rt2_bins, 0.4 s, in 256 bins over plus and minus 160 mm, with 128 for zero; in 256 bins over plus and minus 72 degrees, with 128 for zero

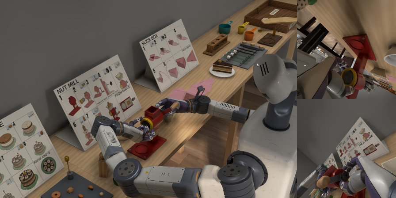R 587 -194 976, 0 100 -1, 99 0 14, 34, tips 15 22 124, 24 71 126, 6 71 125, -10 40 66, -21 39 60. L 589 -67 975, -1 -100 -1, 79 -1 61, 54, tips 15 -12 124, 24 -81 125, 6 -82 126, -10 -43 56, -22 -42 51. Base. Camera -162 987 1956, 48 -69 -55, -82 -58 1

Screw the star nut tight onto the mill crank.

0 128 128 127 128 112 127 164 128 128 128 128 128 128 128 128 128 128 128 128 128 128 128 128 128 128 128 144 128 152 128 128 128 128 128 128 128 128 128 128 128 128 128 128 128 128 128 128
